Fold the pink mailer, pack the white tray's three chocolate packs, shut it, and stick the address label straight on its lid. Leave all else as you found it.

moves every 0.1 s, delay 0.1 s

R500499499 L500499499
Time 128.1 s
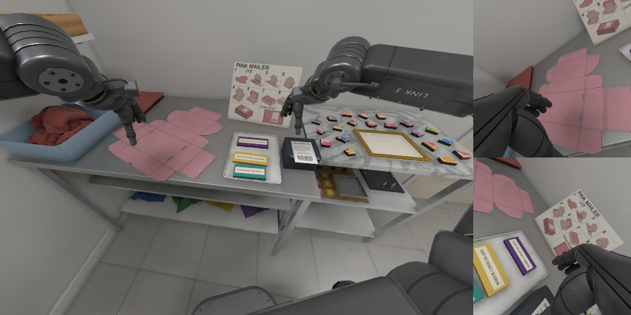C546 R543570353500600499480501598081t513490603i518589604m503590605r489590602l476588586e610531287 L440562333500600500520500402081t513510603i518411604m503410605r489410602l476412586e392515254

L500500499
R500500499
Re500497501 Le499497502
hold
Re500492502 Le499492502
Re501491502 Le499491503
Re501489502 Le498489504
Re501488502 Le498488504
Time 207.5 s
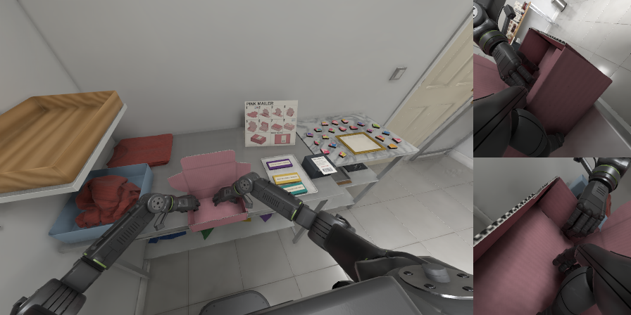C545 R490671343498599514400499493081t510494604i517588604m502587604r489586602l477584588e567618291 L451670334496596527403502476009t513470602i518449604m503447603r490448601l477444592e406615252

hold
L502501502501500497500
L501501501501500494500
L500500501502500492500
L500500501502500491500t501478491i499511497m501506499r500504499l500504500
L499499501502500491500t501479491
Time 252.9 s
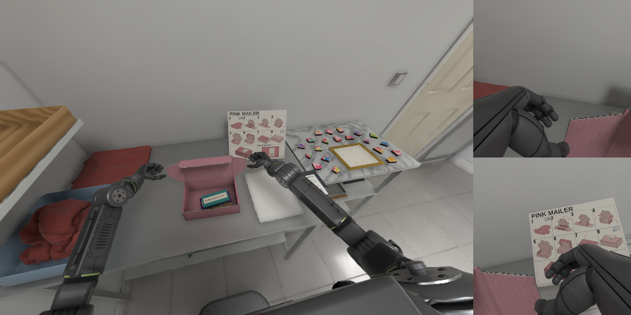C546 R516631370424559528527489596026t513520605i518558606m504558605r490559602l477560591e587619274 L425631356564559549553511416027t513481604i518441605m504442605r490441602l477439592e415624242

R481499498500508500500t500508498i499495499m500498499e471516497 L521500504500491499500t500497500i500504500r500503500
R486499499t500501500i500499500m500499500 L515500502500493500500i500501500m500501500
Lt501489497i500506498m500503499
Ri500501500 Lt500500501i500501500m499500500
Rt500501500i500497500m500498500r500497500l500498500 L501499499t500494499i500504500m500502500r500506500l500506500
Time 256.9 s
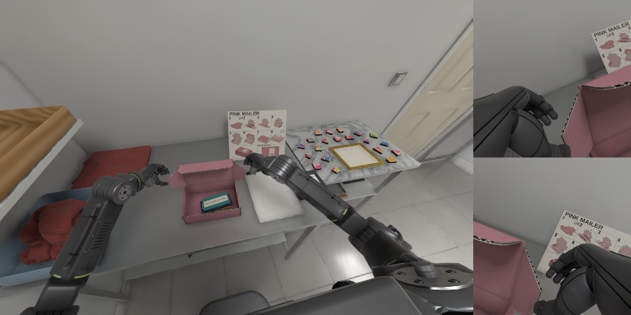C546 R513628359460590515485478596038t513514605i518564605m503565605r490565602l477567592e592610284 L432627347534590526514522404041t512487604i518434605m503434605r489433602l477432592e404616244

R501493513507481486500t500498500i500502500m500501500r500502500l500501500 L495494512502519515500t500502500i500498500m500498500r500499500l500498500
R499493512507480487500t500493500i500507500m500507500r500507500l500507500 L497494512503519515500t500507500i500493500m500493500r500494500l500494500
R497494512508480489500t500498500i500502500m500502500r500502500l500503500 L500494512504520513500t500501500i500498500m500498500r500499500l500499500
R492494511509480492500t500494500i500506500m500506500r500506500l501504500 L505494513507520510500t500506500i500493500m500493500r500494500l500495499
R487495510511480495500t500498500i500502500m500502500r500502500l500502500 L509494513509521508500t500502500i500498500m500498500r500498500l500498500
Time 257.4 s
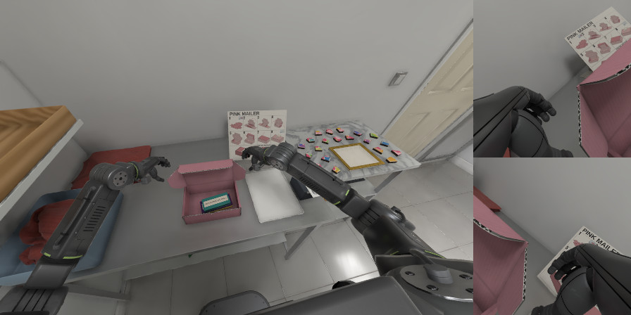C546 R513625365473595515455474586049t512508605i518570605m503571605r490570602l477572592e593602292 L430625352521595522483526405052t512493604i518429605m503428605r489428602l477427592e400609251

R483495508512479498500t500493500i500507500m500507500r500507500l500504499 L514495513510521505500t500507500i500493500m500493500r500493500l500493498
R481496507512478500500t500497500i500503500m500503500r500503500l500501500 L516495513511521504500t500503500i500498500m500498500r500497500l500498499
R480495507512478501500t500492500i500508500m500508500r500507500l500505498 L517495514512521503500t500507500i500493500m500493500r500493500l500495498
R481495507512480502500t500492500i500508500m500508500r500508500l500507497 L516496513512520503500t500507500i500493500m500493500r500493500l500494497
R486496505509486501500l500507497 L512496509509515502500
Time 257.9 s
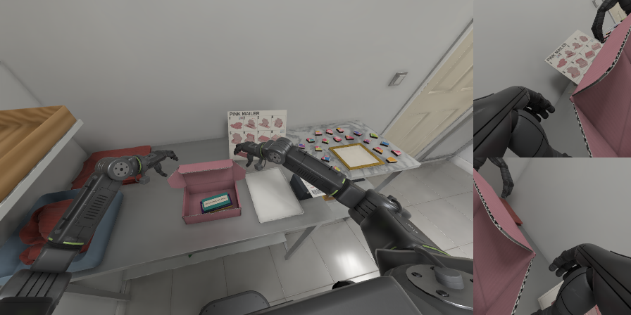C546 R506624369471593521432464563066t512500605i518578606m503579606r490579602l477577591e590599296 L436623358522593529454536419068t512501605i518420606m503421606r489420602l477421590e401607257

R492497503505492501500l500505498 L507498504i500498500
L503498500502503500500
L501499499
hold
hold
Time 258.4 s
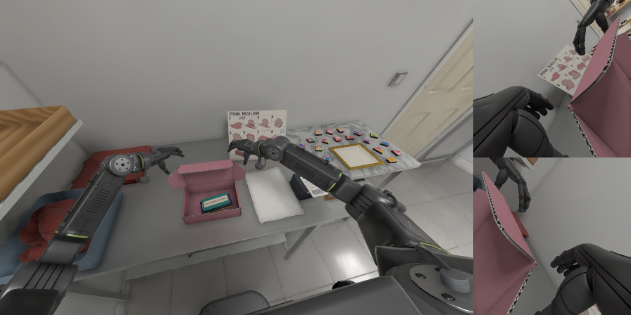C546 R503623370467591524426460554076t512495605i518583606m503584605r490584602l477584588e589598297 L438623360524591532446540426076t512505605i518416606m503416605r489416602l477418589e402607259

R500500490501500502500 L504500491502500499500
R499500482502499503500e509502492 L507500482503500497500
R498500474503499504500 L510500475504499497500
R496499471504499505500 L512499472505499496500
R490500471504500505500 L519500474505499496500
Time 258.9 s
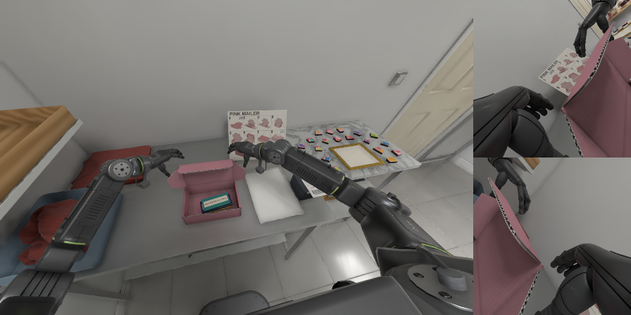C546 R503623365465590526427456553076t512495605i518583606m503584605r490584602l477584588e593599294 L441623355526590536447544427076t512505605i518416606m503416605r489416602l477418589e401610252

R484502471503500505500t500501500i500498500m500498500r500498500l500499500 L525502477505500496500t500498500i500502500m500502500r500502500l500501501
R480506470503500505500t501503500i500496500m500496500r500496500l500498501 L529506478505500496500i500501500m501500500r500504500
R481510470503500505500t501504500i500496500m500495500r500496500 L528510478505501496500t501493501i500503500m500502500r500505500
R488515470503500505500r500497500l500498501 L522516475504500497500t502487502i500505501m500503500
R495521470502499504500t502502501m501500500r500495500l500495502 L514521473503501498500t502491502i500504501r500502500l500501501
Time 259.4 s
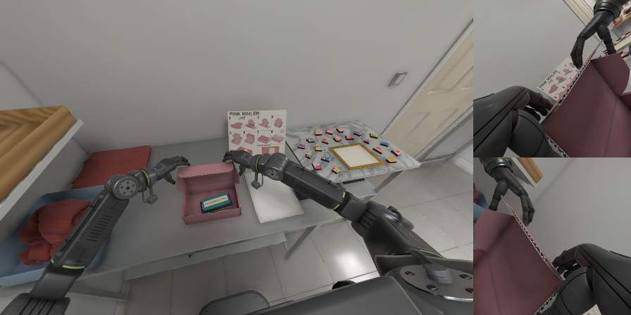C546 R496625354459586530430449550070t511497604i518579606m503580605r490580602l477582589e592608287 L450625347531585542450552431072t510503605i518419606m503417605r489420602l477420590e402615243

R501525472501498502500t502506501i500497500m501500500l500495502 L509525473501501499500t502490501i500504501m500503500r500502500l500502501
R504528473500497499500t503511502i500495501m500498500 L506528474499503500500i500505500
R504529476497496495500t502512501 L505530476495505503500t502494500i500505500
R503528478494494491500i500495501m500497500r500498500l500498501 L504529478492507506500t502495500i500504500m500502500r500502500l500501501
R503522484493492489500t502506500i500495500m500498500 L502522484490508508500i500504500m500502500r500503500l500502501
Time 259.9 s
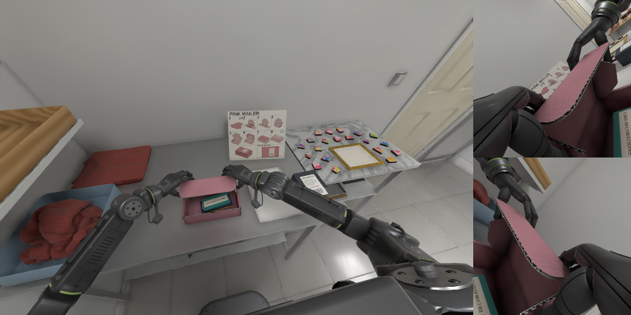C546 R496635343458586529429449548060t511505606i518577606m503577605r490576602l477577591e595610280 L453635337532586540447551432058t511493606i518424606m503421605r489422602l477422590e401617235

R503516489493491489500t502503500i500494500 L500516489489508509500t502500500i500502500
R503513493493493489500t502500500i500497500r500498500l500498500 L499513493490506509500t501502500i500501500r500502500l500502501
R502511496493497489500t501499500i500498500l500499500 L499511495490503508500
R502494501494500490500t500501500i500499500r499500500l500501500 L498493500491500507500t500499500r500499500l500499500
R502473505495503491500t500501500i500501500m500501500r500502500l501500500 L497472505492497507500i500500501m500499500r500498500l500498499
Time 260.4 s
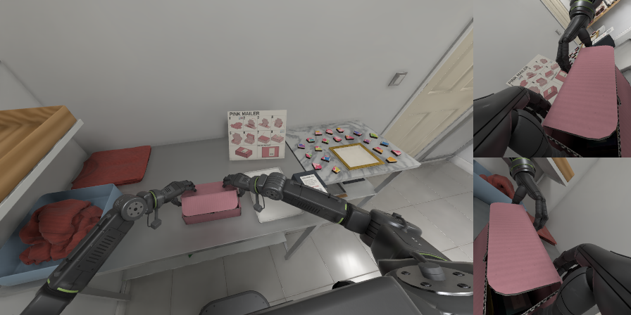C546 R498642339469594517418465545059t511505605i517576606m504576605r490573602l477574592e595606286 L453642332524594525437535431061t511496605i517423606m503423605r489426602l477424592e399614238

R501455508495507491500t499500500i500501500m500502500r500503500l500501500 L497455508493493507500t500499500i500499500m500497500r500497500l500497499
R498449506495511492500t500501500i500500501m500501500r500501500 L500450507493489506500t500499500i500499500m500499500r500499500l500498499
R492454501495516492500t500499500i500501500m500502500r500502500l499503499 L507455503493484505500t500503500i500498500m500497500r500496500l499495498
R486463495495520493500t501495500i500504500m500505500r500507500l500506497 L515463500493480505500t501506500i500496500m500497500r500494500l499495498
R478476489496523494500t501493500m500505500r500508500l500507497 L524476497494477504500t501507500m500497500l499495498e516502526
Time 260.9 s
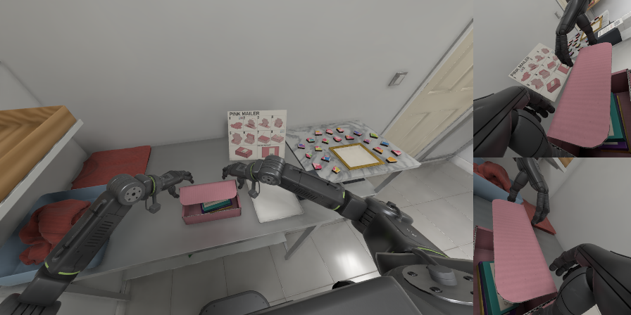C546 R497626341483598512421479558060t511505606i517577606m503578605r489576602l476576591e589603293 L453626334513598517444522420063t511496605i517421606m503420605r489421602l477421590e400611248

R475486486497523496500t501493500i500504500e461509516 L529486495495477503500t502506499i500497499e515500525
R479493488498517498500t501495499i500502499e470506512 L523493496498483501500t501504499e509499518
L514496497
L505498498
hold
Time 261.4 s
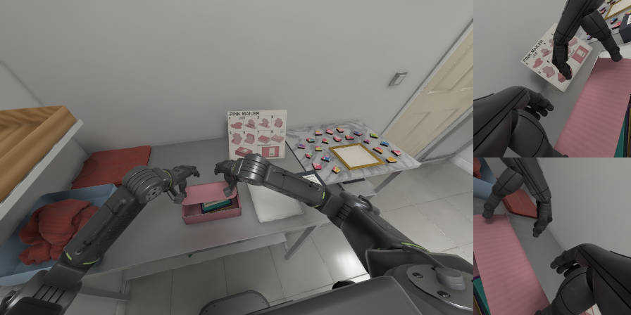C546 R490622338490599512437485576073t512497605i517582605m503582605r489583602l477582589e579606298 L462621333506599515465516408073t512503605i517418605m503418605r489417602l476417588e404611254

hold
hold
R501507498t500501500i500498500r500496500l500498501e504497501 L500507498t501499500r500504500l501503501e496496499
R501515497t500506501i500496501m500499500e507495501 L500515496t501494501i500503501m500501500e492494496
R502521496t500502500i500497500m500498500r500499500e508497498 L500521495t500498500i500502500m500502500r500501500l500501500e492496493
R502522495t500501500i500498500m500499500r500499500e506501495 L500523495499500500500t500498500i500501500m500501500r500501500l500500501
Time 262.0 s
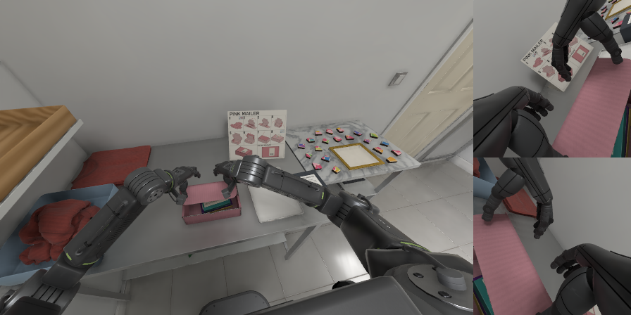C546 R490624337490599512437485576069t512499605i517580606m503582605r490580602l477581589e580605298 L462624333506599515465516408070t513501605i517419606m503418605r489421602l477420589e402610253

R502523495t500505500i500497500m500499500 L500523495t500495500i500503500m500501500
R502523495t501508501i500495501m500498500r500497500l500498501 L500523495500500500500t500492501i500504501m500502500r500502500l500502501
R502523495502500501500t501511501i500494501m500496500r500498500 L500523494503500499500t500489501i500506501m500504500
R503523495505500503500t500504500i500497500m500498500r500495500l500495502 L500523494506500498500i500505500r500504500l500503501
R503524494508500506500t500502500i500497500m500499500 L500523493509500497500t500497500i500502500m500501500
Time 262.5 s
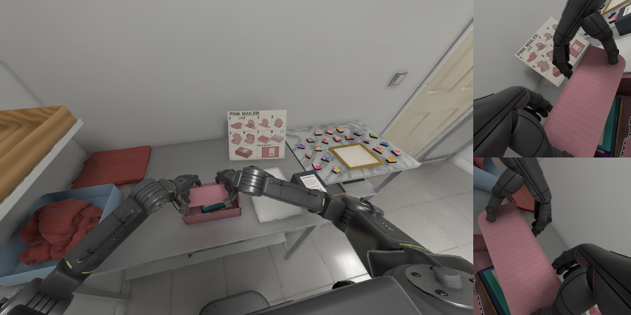C546 R490634336490599513437484576058t513507606i517575606m504578605r490578602l477579590e583608294 L461634331507599515465517408058t513494606i517424606m503422605r489422602l477422591e401612248

R503523494510500508500t500501500i500497500m500499500r500495500l500496501 L499523493511500496500m500501500r500504500
R504519496510500509500t499503500m500498500l500497500 L498519495512500496500t499498499i500501500l499500500
R504514498510500508500 L497513497512500496500
R504509500509500508500r500499500 L497508499512500496500i500503500m500501500r500502500l499500500
R504508500509500508500i500497500m500499500r500498500l500499500 L497507499512500496500t499496500i500504500m500503500r500503500l500501499
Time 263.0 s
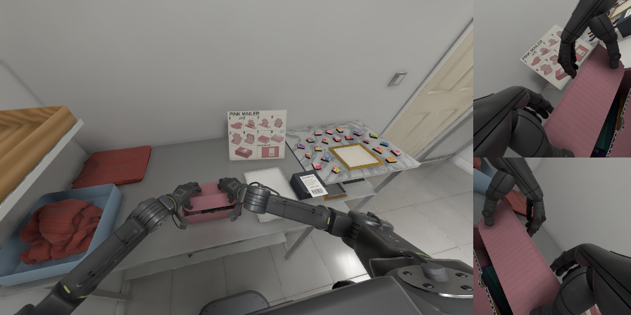C546 R491641335479595525440467573055t513508605i517574606m504576605r490572602l477573591e587613285 L461641330512595530466532412056t514492605i517425606m503423605r489426602l477427592e401616238

R504512497510500508500m500499500 L497511496513500495500i500505500m500504500r500504500l500501499
R505516494510500508500t499502500i500497500m500498500 L498516492512500495500t499495500l500501499
R504516491506500504500i500497500r500499500l500499500 L500516491506500498500i500504499m500503499r500503500l499500499
R503514491500500500500 L501514491500500501500i500503500m500502500l500503500
R504510491495500496500t500501500i500499500m500501500 L500510490494500503500t499500500i500501500m500499500r500499500l500498500
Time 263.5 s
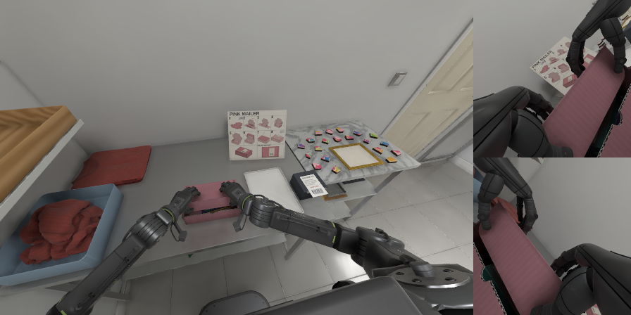C546 R492646334471589536444454569052t513509605i518573606m504575605r490570602l477572592e590616277 L460646328517589543468546417049t514489605i517426605m503428605r490431602l478432594e403619229

R505508490493500494500t500499500i500499500l500501500 L498508489491500503500t499500500i500502501m500499501r500499500l500498500
R507508489493500494500i500499500m500502500r500502500l500502500 L497508487491500503500t500501500i500502500m500499500r500498500l499496499
R506510488494500495500t500498500i500500501m500503500r500503500 L498510487493500503500t500501500i500502500m500499500r500498500l500497499
R505514490t500497500i500501500m500503500r500504500l500503500e502499499 L499514489t500502500i500500501m500498500r500497500l500497499
R503518491499500499500t500494500i500504500m500506500r500506500l500503500e501502495 L500518491499500501500t500506500i500496501m500494500r500494500l500496499
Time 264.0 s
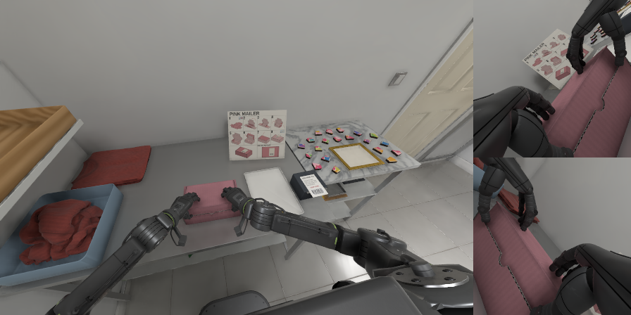C546 R495650329477593528441464572057t513508606i517577606m504577605r490572602l476573592e591615277 L460650324513593534467536413053t514490605i517425606m503425605r489429602l478431593e401618228

R502521493501500500500t499491500i500507500m500506500r500511500l500508497 L501521493501500500500t500513500i500491500m500489500r500488500l499490497
R501521494502500501500t499491500i500508500l500508496 L501522494502500499500t499512500i500491499m500489499
R501516496t499494499 L501516496t499509499i501491497m500491499r500493500l499492497
R500507497t500497499i500502499 L501507497i501494498m500499500l500495498
R500492498t500498499i500499500 L500491498i500497499m500503500l500496498
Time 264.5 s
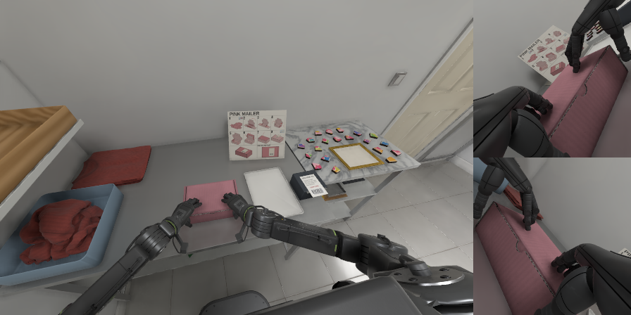C546 R495658327477593529441463572076t512497605i518586605m503585605r490583602l477581589e590617274 L460658322514593535467537413079t513504605i518413605m503412605r489417602l477420589e403619225

R500478497i500501499 L501477498i500499500
R501467497i500502499 L500467497i500503501
R501465496 L501465496i500505501
R501474497 L501474496
Ll499497499
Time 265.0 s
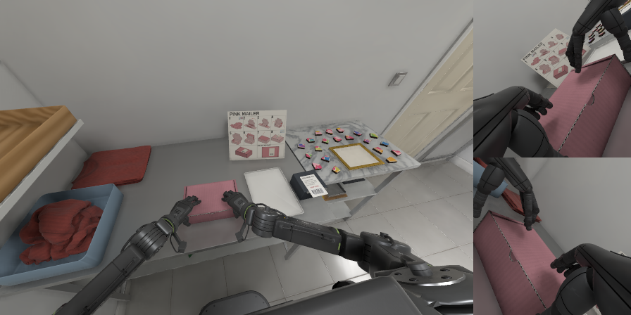C546 R496648326477593529441463572075t512495604i517582606m503584605r490584602l477581589e592615276 L460648321513593535467537413077t513505604i518416606m503416605r489416602l478419589e400617226

hold
hold
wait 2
Rt500499500i501503499r500499500
Rt500497500i501504499m500502500r500484499l500497501
Rt500496499i502506498m501504500r501460485l503472501
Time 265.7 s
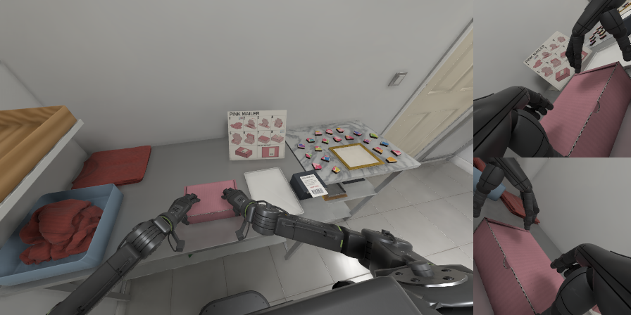C546 R495646326477593529441463572076t512495604i518582606m503584605r490583602l477581589e592615276 L460646320514593535467537413077t513505604i518416605m503416605r489416602l477416588e400617226

Rt500496499i502506498m502505500r502454464l506453484
Rr501470459l505459464
Ri501504499m501502500r501489472l503481463
Rl500497478
Rr501500498l500501493
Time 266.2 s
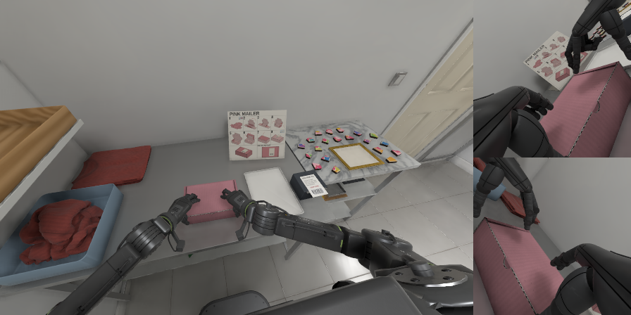C546 R496646326477593529441463572081t512490603i520587605m505589606r491534560l482532556e592615276 L460646320514593535467537413077t513505604i518416605m503416605r489416602l477416588e400617226

Rr500500498
Rr500500498l501500498 Li500499500
Rl500500498 Lt500502500i500498500m500499501r500498500
Rr500500498 Lt500504499i500496499m500497500r500496500l500499499
Lt500505499i500496499m500495500r500495500l500497498
Lr500496500l500496498
Rl500501499
Lr500499500
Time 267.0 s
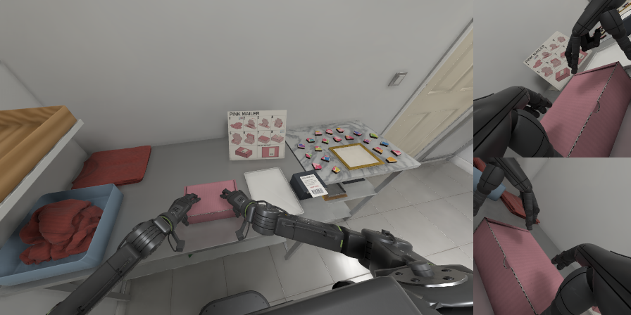C546 R495646326477593529441463572081t512490603i520589604m505589606r492533556l482532551e592615276 L460646320514593535467537413081t512510603i518411604m503411605r489411602l477415587e400617226

hold
R504499499501499501500t500502501i500497501m500498500 L500499500t500497501i500503501m500503500r500502500l500502501
R523498500504496505500t500508501i500492501m500492500 L499499504499502501500t500495501i500505501m500505500r500505500l500503502
R544498500507492510500t500512501i500488501m500489500 L498499508499505502500m500505500
R562497501509489514500t500511501i500489500m500489500 L497499512498507504500t500495500i500506500m500505500r500504500l500502501
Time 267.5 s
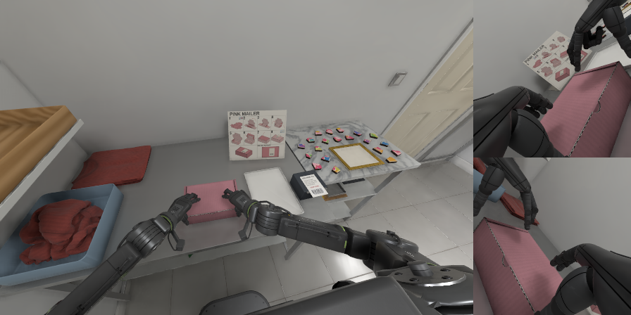C546 R501646327472591531441458569073t512496604i520580606m505582606r492533556l482533550e599611273 L460646322514593534465536414079t513506604i518416605m503415605r489415603l477415587e400616228

R569496500510488516500i500490500m500489500 L497499513498508504500t500494500i500505500m500505500r500504500l500503502
R570496499511487516500t500504499i500489500m500488500 L496499513497508504500t500494500i500505500m500505500r500504500
R570498499511486516500t500503498i500489500m500488500 L495499513497508504500t500494500i500505500m500505500r500504500l500503501
R571500499511486515500t500507499i500489500m500488500 L495499513497508504500t500494500i500505500m500505500r500504500l500505502
R573501499510488514500t500510500i500495500m500494500 L495499513498508504500t500494500i500505500m500505500r500504500l500505502e491484524
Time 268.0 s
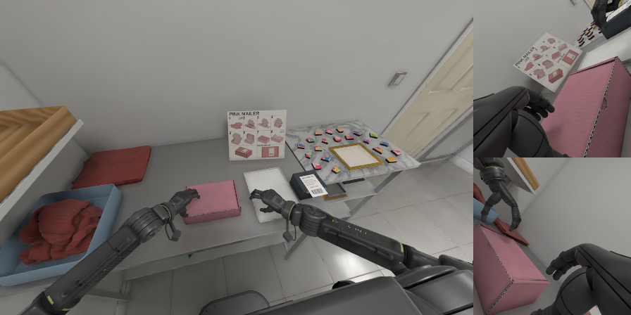C546 R527644327446576536442436550045t512507604i520564606m505564606r492533556l482533550e614601252 L458646327512595529454531417062t513498604i518424605m503423605r489421602l477422591e395611237

R573502500508493514500t500511500i500494500m500494500 L495499514498508504500t500494500i500505500m500505500r500504500l500505501e492484523
R572504501506498513500t500511500 L495499514498508504500t500494500i500505500m500505500r500504500l500505500
R570507503504504511500t500502499i500495499m500496499r500500499 L495499514497508504500t500495500i500505500m500505500r500504500l500504500
R568509503501509509500t500501500i500499500m500499500e494507480 L495499513497508504500t500495500i500505500m500505500r500504500l499501499
R567511504499513508500t500501500 L496499513497508504500t500495500i500505500m500505500r500504500l499498498
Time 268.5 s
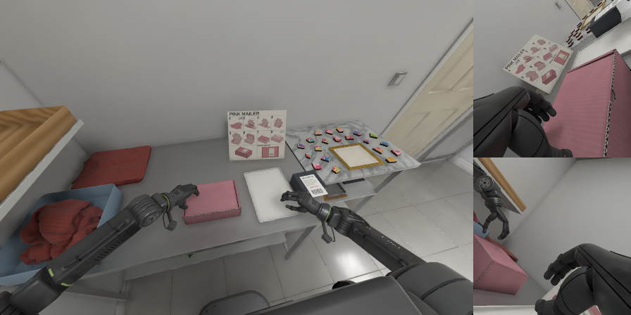C546 R555645328434563540452423542028t512517604i520557605m505558605r492533555l482533550e613603239 L456646333509597524443525422046t513489604i518432605m503430605r489427602l478432593e392605246

R567512504498515507500t501505500i500498500m500498500 L496499513498508503500i500505500m500505500r500505500l499497498
R567513504497515506500t500502500i500500499m500500499 L496499513498508504500t500496500i500505500m500505500r500505500
R566514504497516506500t500502500i500501500m500500499 L495499513498508504500t500496500i500505500m500505500r500505500l500502499
R563514505497516506500m500501500 L495499513498508504500i500505500m500505500r500505500l500505500
R557515507497516507500i500501500 L495499513497508504500t500497500i500505500m500505500r500505500l500506500
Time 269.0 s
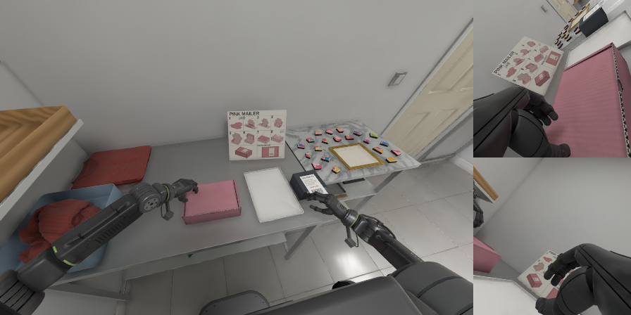C546 R582650330437559551469421553025t513521604i520558605m505557605r492533555l482533550e612605236 L454646338506598520433519428032t513483604i518439605m503438605r489434602l477432591e393601253

R544516511497516507500 L495499513497508504500t500497500i500505500m500505500r500505500l500506500
R530517513497515506500 L496499513497508503500t500497500i500505500m500505500r500506500l500505500
R516513511497511504500 L497498509499506502500t500496500i500505500m500505500r500506500l500505500
Lt500496500i500505500m500505500r500506500l500505500
Lt500496500i500505500m500505500r500506500l500505500
